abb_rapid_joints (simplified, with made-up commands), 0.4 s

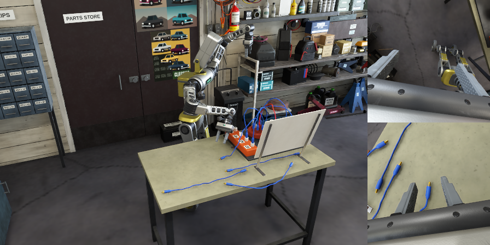R joints 89 69 -108 113 58 -106 -35, 365 -442 131, -8 -64 -76, -99 15 -3, 46. L joints -4 133 34 83 135 -115 19, 325 360 521, 0 0 -100, 0 -100 0, 110. Torso joints 478. Base. Camera 899 -2092 1151, -39 80 -45, 91 42 -4
T_ROB_R: MoveAbsJ [89.4,68.6,-107.6,113.4,58.3,-106.3,-34.6], v10, fine, tool0;
T_ROB_R: g_MoveTo 46.2;
T_ROB_L: MoveAbsJ [-3.8,133.4,34.2,83.3,135.2,-115.4,19.4], v10, fine, tool0;
T_ROB_L: g_MoveTo 110.0;
Set_torso [478.1];
Set_base [0.0,0.0,0.0];

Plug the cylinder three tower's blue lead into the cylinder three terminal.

T_ROB_R: MoveAbsJ [79.8,55.4,-110.4,94.7,56.4,-106.4,-27.0], v200, fine, tool0;
T_ROB_L: MoveAbsJ [-3.7,133.4,34.1,83.4,135.2,-115.4,19.5], v10, fine, tool0;
Set_base [-0.1,-0.2,0.0];
